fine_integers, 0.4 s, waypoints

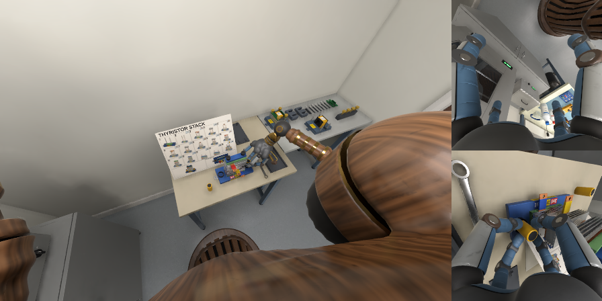R 483 -332 57, 1 56 -83, 72 58 39, 30, tips 0 -25 177, 25 -1 177, 1 25 178, -24 2 178. L 128 525 514, 0 0 -100, 0 -100 0, 195, tips 0 110 179, 110 0 179, 0 -110 179, -110 0 179. Base. Head -22 55. Camera 101 -28 850, 53 -22 -82, -38 -93 0
48294,-33184,5711,-10990,-25890,-7905,3004,0,-2472,17729,2548,-116,17704,93,2492,17830,-2434,231,17759,12789,52543,51405,31412,-3,-30,19540,0,10976,17882,10984,0,17878,0,-10983,17879,-10984,1,17878,0,0,0,-3848,9583

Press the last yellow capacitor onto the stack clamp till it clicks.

48344,-33125,5710,-10939,-25813,-7983,4448,0,-3144,17826,3117,4,17929,9,3178,17868,-3187,14,17854,12774,52512,51420,31406,-3,-15,19540,0,10978,17881,10986,0,17877,0,-10987,17877,-10987,1,17877,0,-10,-7,-3832,9588
